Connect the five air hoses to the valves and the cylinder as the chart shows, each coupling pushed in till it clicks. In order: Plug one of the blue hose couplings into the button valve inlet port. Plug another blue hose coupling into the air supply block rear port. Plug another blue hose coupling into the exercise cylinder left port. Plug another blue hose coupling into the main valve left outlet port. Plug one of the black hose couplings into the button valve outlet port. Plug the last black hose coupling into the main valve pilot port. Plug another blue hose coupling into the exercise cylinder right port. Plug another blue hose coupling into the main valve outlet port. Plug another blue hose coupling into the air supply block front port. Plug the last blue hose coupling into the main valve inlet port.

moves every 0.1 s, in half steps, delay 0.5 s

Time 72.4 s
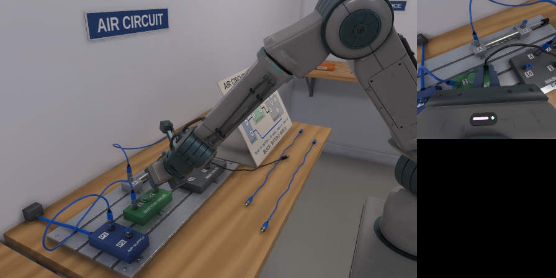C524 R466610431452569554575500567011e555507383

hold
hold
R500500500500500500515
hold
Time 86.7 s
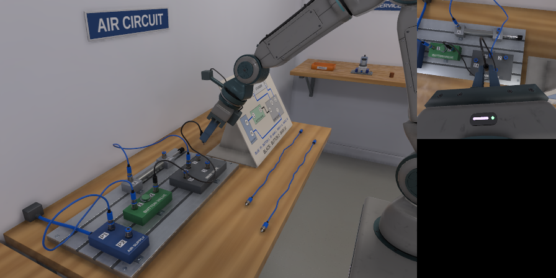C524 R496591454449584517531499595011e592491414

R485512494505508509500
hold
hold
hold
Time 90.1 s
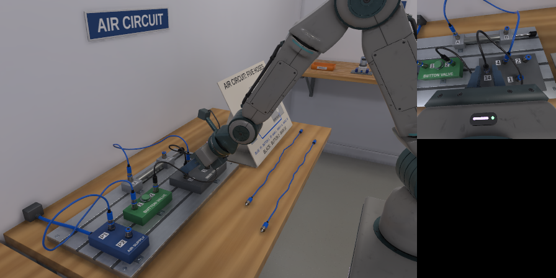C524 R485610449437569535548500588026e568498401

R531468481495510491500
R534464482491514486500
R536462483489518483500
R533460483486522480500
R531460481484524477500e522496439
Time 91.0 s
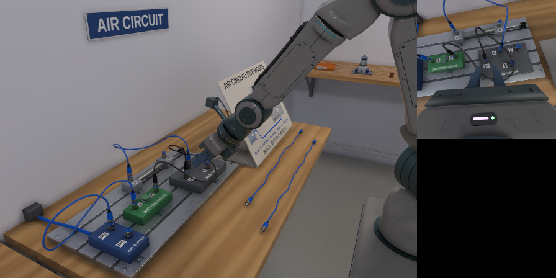C524 R495601443449578536558501581026e580492387

R536480483479528481500
R536488483477528482500
R533496480476528484500
R533506480474528485500
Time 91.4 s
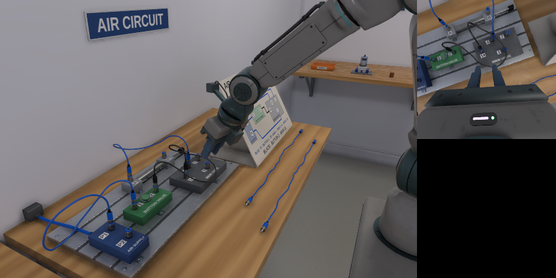C524 R502592439468589532572501569026e584491381

R534514482474528485500
R533518483474526488500
R530522483473526489500
R530524483472526492500
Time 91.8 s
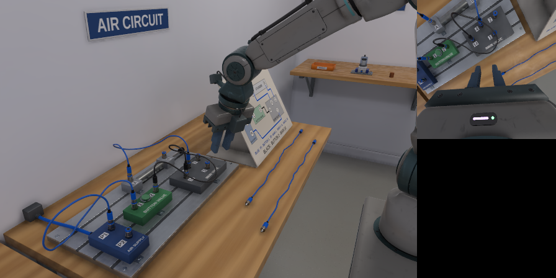C524 R509588435486597522585501553026e584491382

R529526481472528492500
R529526481472528492500
R528526484472526495500
R528526484472526498500
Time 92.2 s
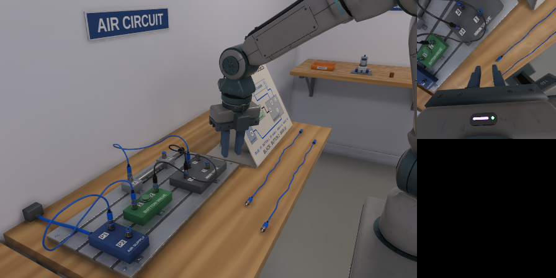C524 R516591431498600505594500535026e581492383

R530528483470526499500
R528528484470528499500
R528528484472528500500
R528528484473526502500
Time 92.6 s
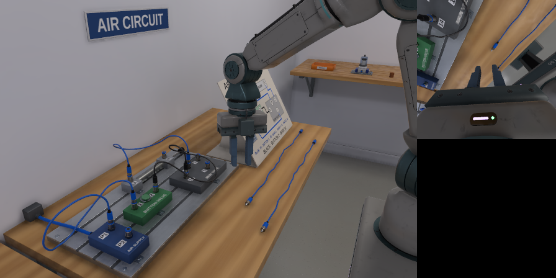C524 R522596427503599485599500515026e577493386

R528528484473526505500
R527528482473526505500e478512524
R528526484471528506500
R527526485472526508500
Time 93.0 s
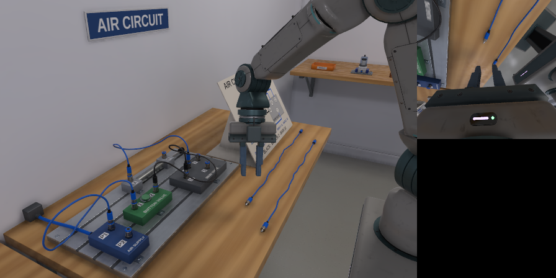C524 R528602424498593464600500495026e574495391

R525524487475524508500
R521520488480520507500
R518518490484516506500
R513512494488512505500
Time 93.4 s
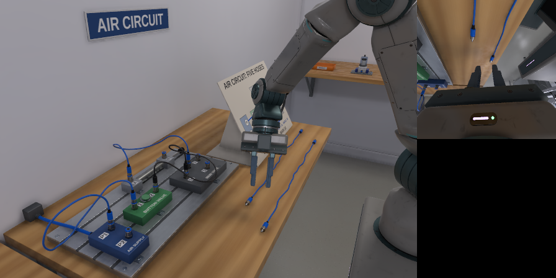C524 R534608420487584448597500476026e570497396

R506506498
hold
hold
hold
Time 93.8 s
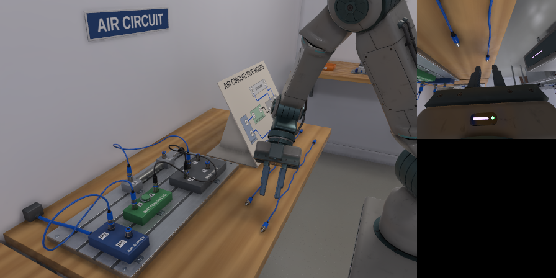C524 R539613418473574438592500460026e566500403

R495506488
R488514476
R480524464
R476530460
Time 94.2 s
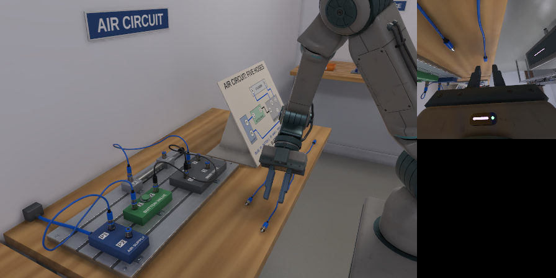C524 R540614417470571436590500457026e565500405

R481532461
R484530469
R489524481
R495520491
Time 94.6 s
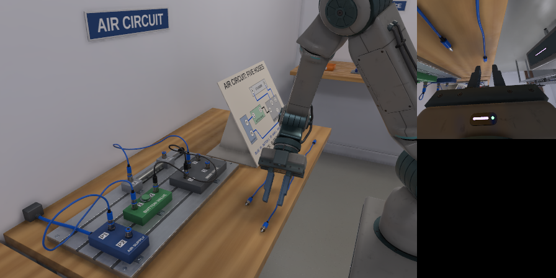C524 R538616414470571436590500457026e563501403

R499514498e482514497
R500510500
R499508498
R500506500
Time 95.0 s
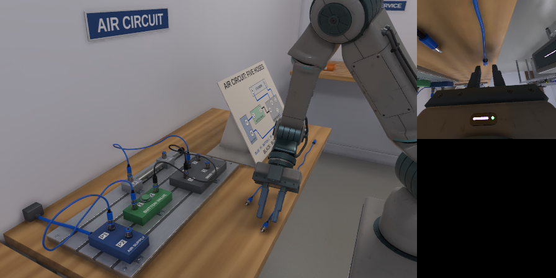C524 R534623406470571436590499457026e558504401

R500506500
hold
hold
R500506500500500500475
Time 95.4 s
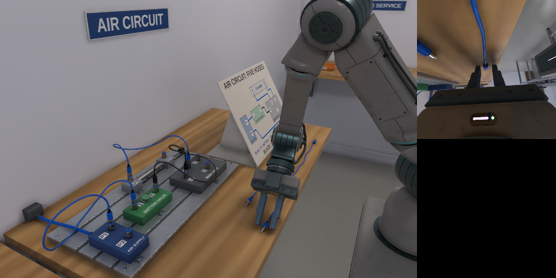C524 R534626406470571436590500457026e555507401

hold
hold
hold
R499500498
R499490498504498499500
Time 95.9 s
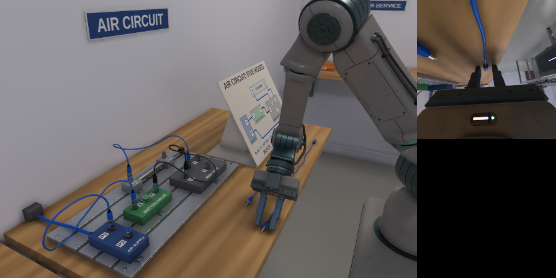C524 R534626406470570436590500457023e555507401

R498476494506494498500
R499466490507490496500
R497462484512486495500
R495460481516480494500
R495460478519476495500
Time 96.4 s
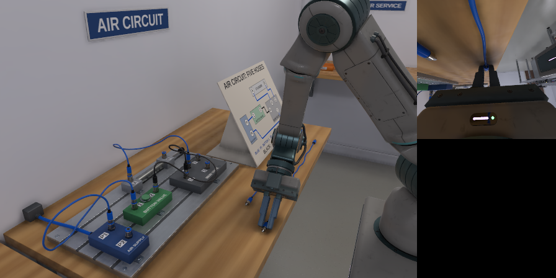C524 R534626406470570436590500457011e556506401

R493462477522474495500
R490464479523472493500
R489464483525470495500
R484464493524470498500
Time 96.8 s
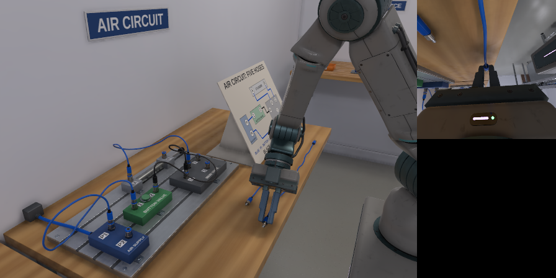C524 R533620404475575438593500463011e563500396

R481464503524472498500
R478464514524472501500e519494482
R471464524524472501500e510498484
R466466534524472501500
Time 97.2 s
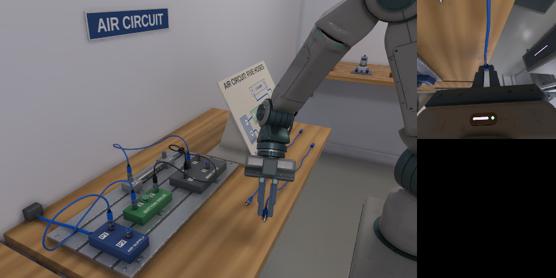C524 R532611399492586449599500484011e579492388

R461466543524470503500
R459466550525470505500
R458466556524472506500
R455470559524472506500
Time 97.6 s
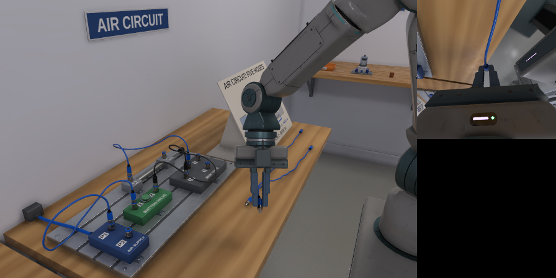C524 R527603400501593464600501505011e584491385

R455472561523472509500
R453474563523470509500
R455474564523472512500
R452480564522472513500e480508498
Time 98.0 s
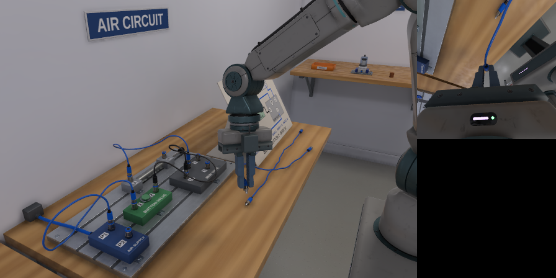C524 R519596409505598482597500526011e582492384

R452484564522472513500
R453490566520472515500
R453494566521470516500
R453494566520470517500
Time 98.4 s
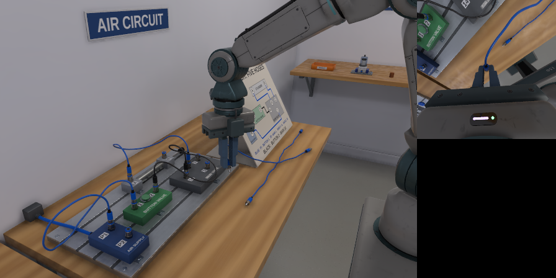C524 R511590420502600496590500543011e579493384

R452496564518472519500
R450500565517472520500
R452500564517472520500
R452502564515472521500
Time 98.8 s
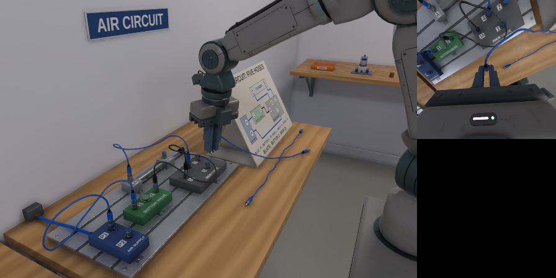C524 R500587435490599512578500563011e574495385

R453506563514472522500
R453512563512470521500
R454516560511470522500
R454524557511470522500
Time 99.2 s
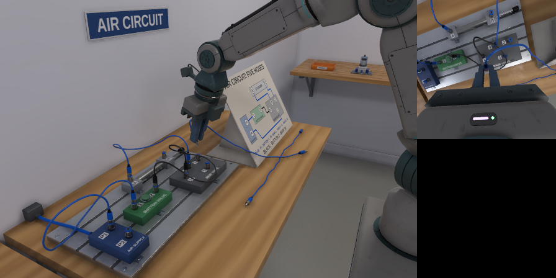C524 R489587449474594520562500578011e570496391

R457530557509472524500
R460534552508474525500
R465532545505476522500e507528599
R473530536504478517500e508530587
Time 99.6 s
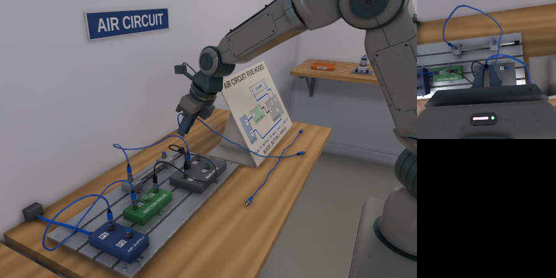C524 R479589462456587522544500590011e568498403

R476528528504482515500
R486520520502488512500
R494508508
hold
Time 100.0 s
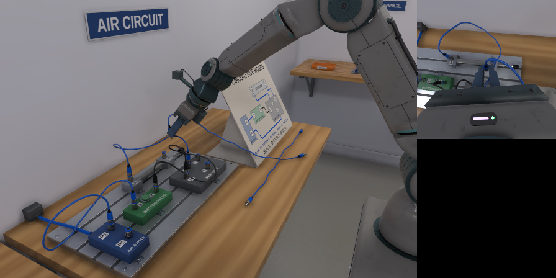C524 R471595472441579517528500596011e567502417

R499498498
hold
hold
hold
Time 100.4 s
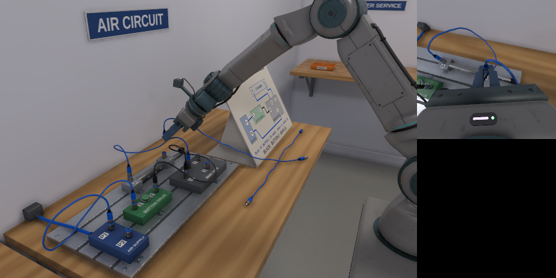C524 R466601479431571510515500599011e569508434

hold
hold
hold
hold
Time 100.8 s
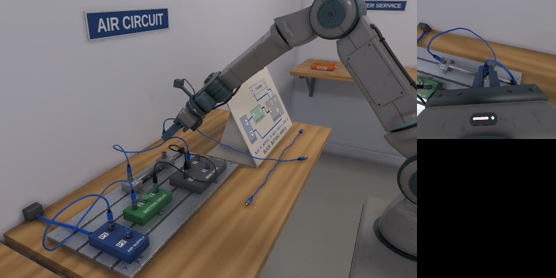C524 R466600479430571510515500599011e569508434

R500512497
R499524496
R497526497
R499520498
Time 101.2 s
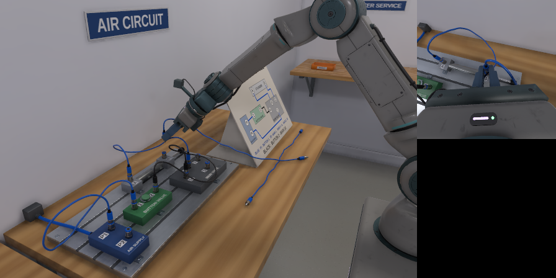C524 R466600479430571510515500599011e569508434

R500518500
R500518500
R500518500
R502516499
R503510500
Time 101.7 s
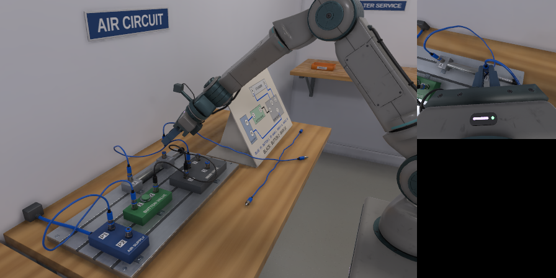C524 R466605478430571510515500599011e569510437

hold
R500500500
R500496500
hold
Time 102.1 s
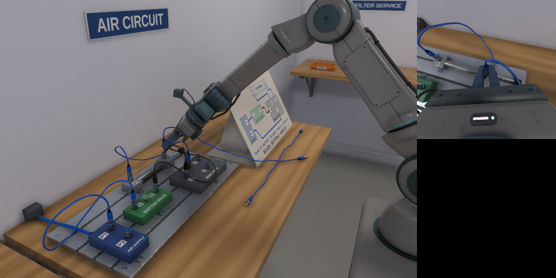C524 R466608479430571510515500599011e569512440

hold
R500498500
hold
hold
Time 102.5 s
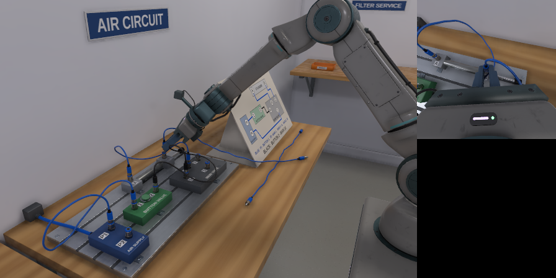C524 R466608479430571510515501599011e569512440

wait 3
R500504500
R500508500
R500510500
R502510499
R502514499
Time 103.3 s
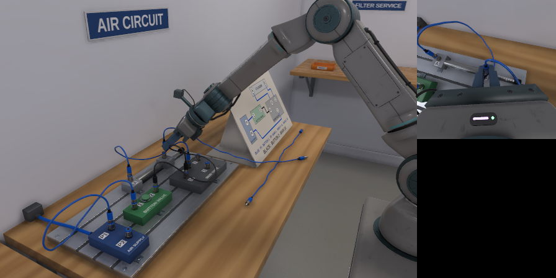C524 R466608479430571510515501599011e569511439

R502516499
hold
hold
R504508499
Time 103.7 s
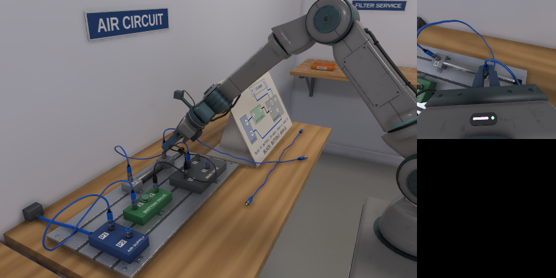C524 R466609479430571510515500599011e569512441

R504506499
R504504499500500497500
hold
hold
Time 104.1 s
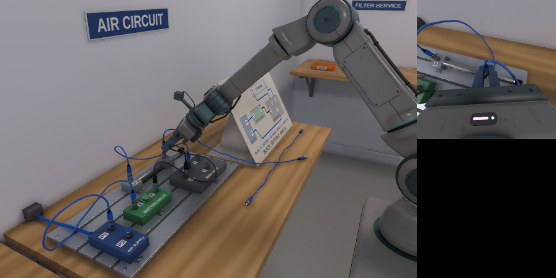C524 R465609479429570511515500599011e570513442

R502508499
R500514500
R500518500
R500522500
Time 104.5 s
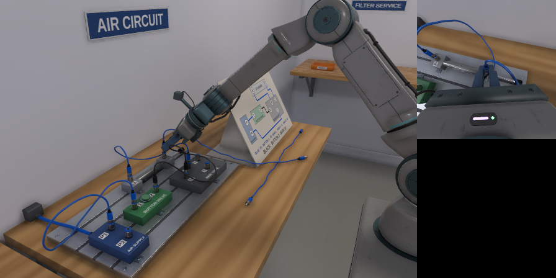C524 R465609479430570511515500599011e569512442

R500522500
R500524500
R500524500
hold
R500516500
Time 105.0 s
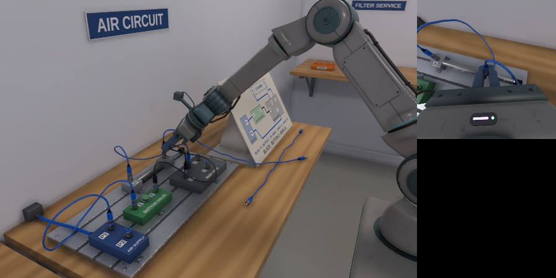C524 R465610479430570511515500599011e569513443

R502506499
hold
hold
hold
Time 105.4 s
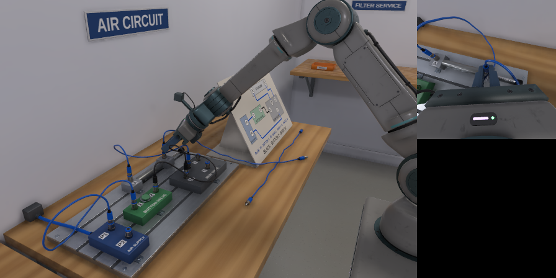C524 R465611479429570511515500599011e570514444

hold
hold
hold
hold
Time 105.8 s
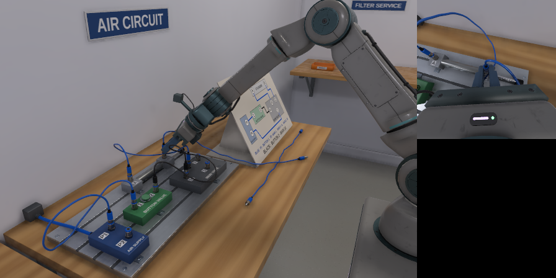C524 R465611479430571511515500599011e569513443

hold
R500500500500500500500
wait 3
R500500500500500500515
hold
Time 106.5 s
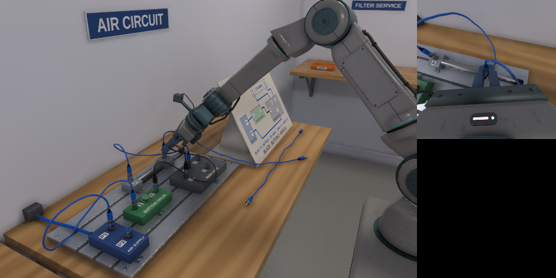C524 R465611479430571511515500599011e569513443

hold
hold
hold
R509496498
R520490496
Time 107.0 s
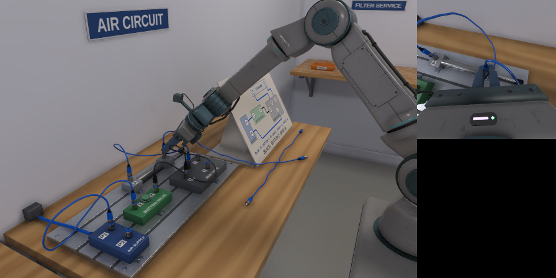C524 R465611479430571511515500599026e569513442

R530478496499498496500
R537466495498496491500
R543454492498494486500
R553446495499494480500
R557440494497492474500
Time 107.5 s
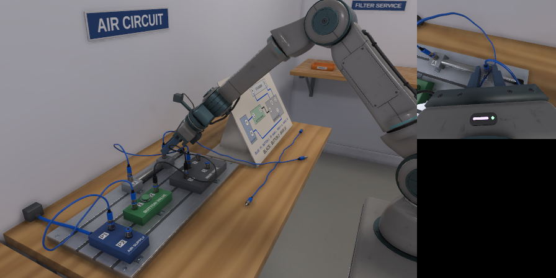C524 R466610478430571511515500599026e571512442

R560438494497490469500
R563440497497490466500
R567446499498490463500
R571454500499488462500
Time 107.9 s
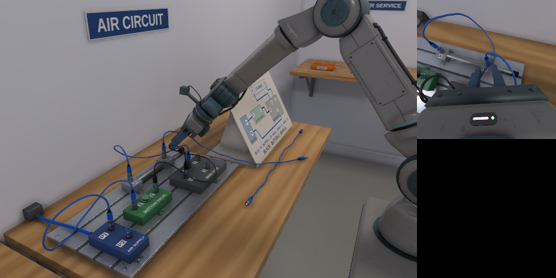C524 R473604477434575508513500599026e571506434

R575462502499488462500
R580474506500488463500
R583484509500488463500
R583492511502488462500
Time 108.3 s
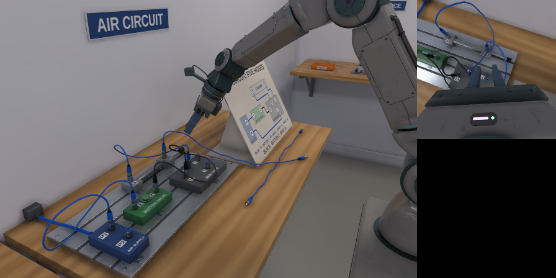C524 R487590476453588502505500600026e574499420

R585498514503488463500
R587506516503486463500
R587512516503486463500
R582522517505488462500
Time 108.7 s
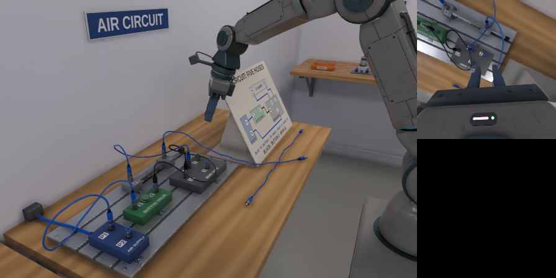C524 R504583477478597499496500600026e576497417

R582530517506488464500
R581540518506486464500
R582548520507486465500
R581556518509488464500e472514498
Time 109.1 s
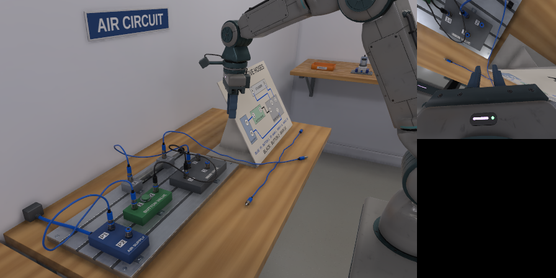C524 R522582480503600501487500599026e577497417

R579560517509488464500e465518498
R577564517510486465500
R577566517511486467500
R573560515511488470500
